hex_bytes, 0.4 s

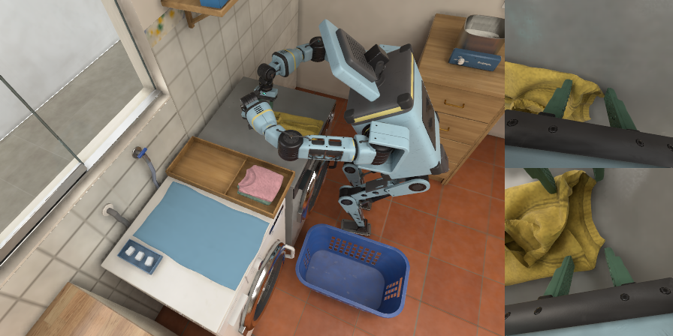R -41 1152 1177, -9 96 -25, -94 0 35, 48. L -84 1150 1075, 8 97 22, -94 0 35, 50. Base. Camera 2023, -8 82 57, 100 10 0

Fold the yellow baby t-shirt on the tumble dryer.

7EA7F68508158108079128138028538008008008AA800800800
